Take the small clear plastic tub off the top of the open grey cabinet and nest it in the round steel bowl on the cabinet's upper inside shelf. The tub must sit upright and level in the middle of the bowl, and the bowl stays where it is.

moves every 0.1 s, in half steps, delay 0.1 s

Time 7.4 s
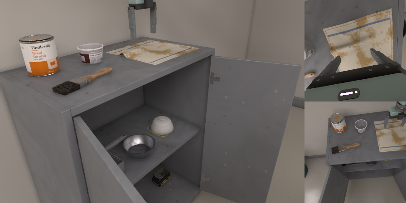C527 R490554508500600500567500574110e542480491

hold
B497504500
B489515500
B480527500
B474536500
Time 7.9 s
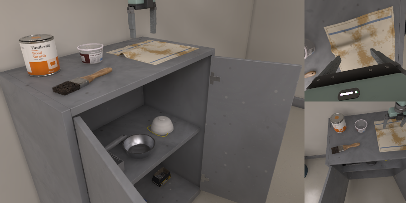C527 R490553503500600500567500574110e542480488

B472538500
B476533500
B484522500
hold
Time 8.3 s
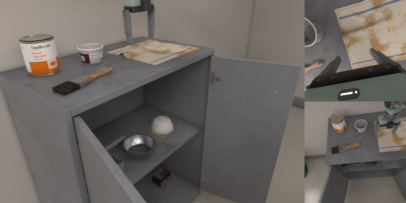C527 R488554483500600500567500574110e540480469

hold
R497498504 B500500500
R486496499499496507500
R469494499497492515500
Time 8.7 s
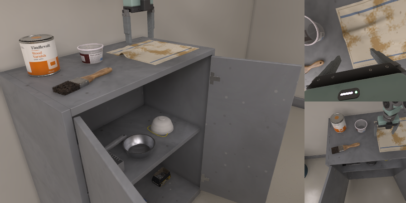C527 R487553482500600500567500574110e539479466

R458492507497490523500e512510516
R447490504500490528500
R449492499502488531500
R451494495505488534500
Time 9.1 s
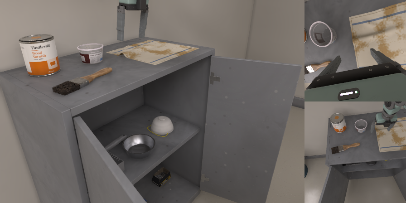C527 R478552483483599499561511579110e542483468

R457494492510490534500e545544502
R462492489512490534500
R470494487516490532500e544562468
R470494480517492534500e534586446
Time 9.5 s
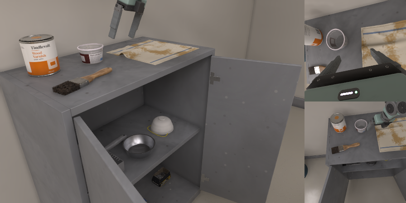C527 R469550482461592504550518585110e549492468

R471488482519494533500e526582428
R473482485521494529500e517570415
R474482482522494527500e505568399
R477488483522494527500e497566396
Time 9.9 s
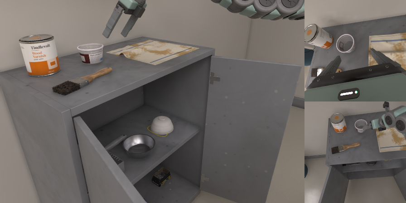C527 R463547478441580513542516589110e554508454

R480494484523494524500e497562396
R479492482525494525500e497556401
R475488480525496525500e497556405
R479490480525496525500e502550418
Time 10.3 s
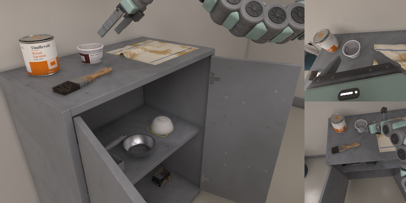C527 R458544474427565521535509593110e554520435

R481490483522496522500e502548439
R487494485518496515500e503536457
R490492490512498509500e502526471
R494498494505500504500e502508487
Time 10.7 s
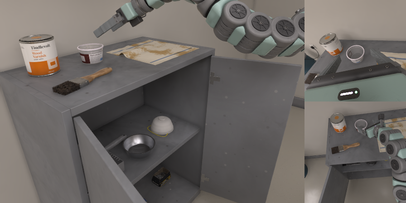C527 R455542471418551527531501595110e554529422

Re502502495
R500500500
hold
R494502501500500500497
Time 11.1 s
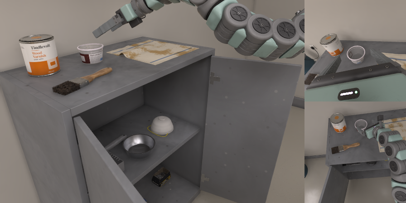C527 R455542471418550527532500595110e555530421

R478514506
R460526511e482522538
R444542515501498502496
R440550520
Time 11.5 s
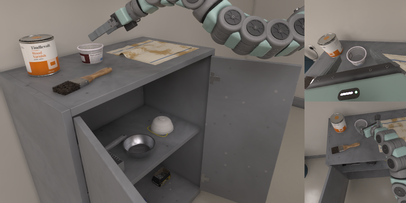C527 R449545472418550528532500595106e553532425

R448552518500500500497
R459542514
R470532508500498500497
R483524507
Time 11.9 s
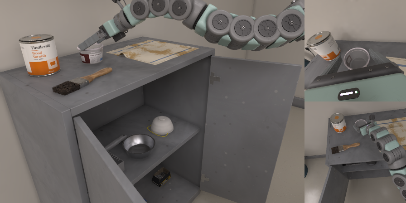C527 R438555476418550528532499595100e549535435

R490510503500500500497
R497504499498500501500
R500502500498500501497
R501502502500500500500
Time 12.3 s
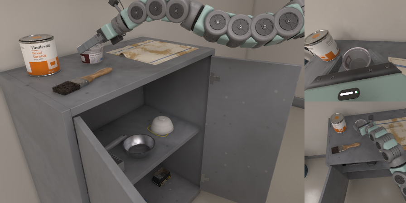C527 R437557476418550527531500595094e548535438

R500500500500500500497
hold
R500500500500500500497
hold
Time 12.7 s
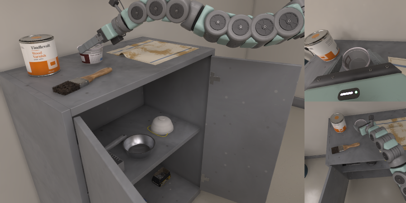C527 R437557476418550527532500595091e548535438

hold
hold
R500500500500500500497
R500500500500500500496
